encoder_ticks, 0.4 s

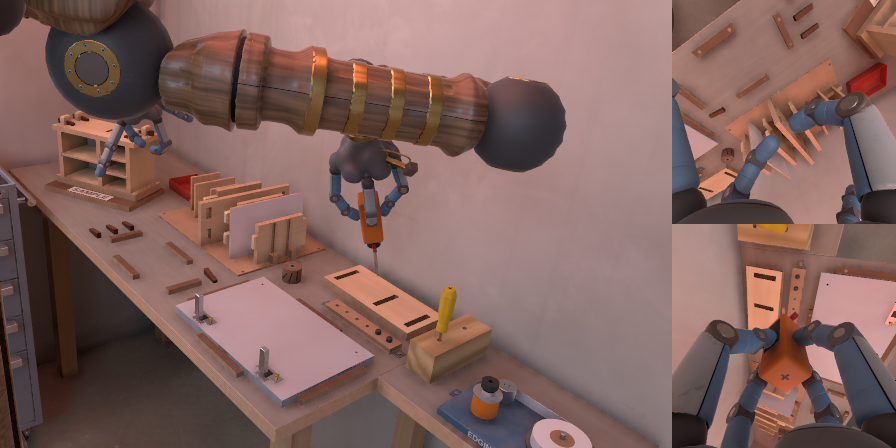R joints 42 86 -99 120 63 -77 -60, 663 -96 334, 34 6 -94, -74 63 -22, 34, tips 0 -26 177, 27 1 178, 0 28 178, -27 1 179. L joints 93 95 -112 131 60 -66 -29, 499 532 291, 26 17 -95, -27 96 10, 23, tips 0 21 163, 146 0 157, 0 -21 163, -146 0 158. Torso joints 557. Base. Camera -194 -890 822, 63 66 -41, 75 -66 10
2525,3030,924,3408,2768,1172,1369,34,0,-26,177,27,1,178,0,28,178,-27,1,179,3108,3128,777,3535,2732,1298,1713,23,0,21,163,146,0,157,0,-21,163,-146,0,158,557,0,0,2048

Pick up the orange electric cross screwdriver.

2475,3078,906,3404,2864,1175,1126,19,0,15,147,-27,1,129,0,-29,127,31,0,127,3109,3130,780,3537,2735,1297,1713,23,0,21,162,146,0,157,0,-22,163,-146,0,158,555,0,0,2048
